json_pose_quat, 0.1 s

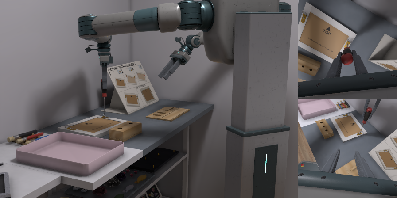R 517 135 244, -1 71 -71, 100 0 -1, 50. L 614 436 196, 0 0 -100, 96 -29 0, 33. Base. Camera -1403 1071 580, 89 -40 -21, -40 -91 0
{"right": {"position": [0.517, 0.135, 0.244], "rotation": [0.272, -0.654, -0.653, -0.268], "gripper": 0.050}, "left": {"position": [0.614, 0.436, 0.196], "rotation": [0.001, -0.803, -0.596, 0.002], "gripper": 0.033}, "base": [0.000, 0.000, 0.000]}

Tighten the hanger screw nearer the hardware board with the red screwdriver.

{"left": {"position": [0.616, 0.436, 0.196], "rotation": [0.000, -0.576, -0.817, 0.003], "gripper": 0.000}}
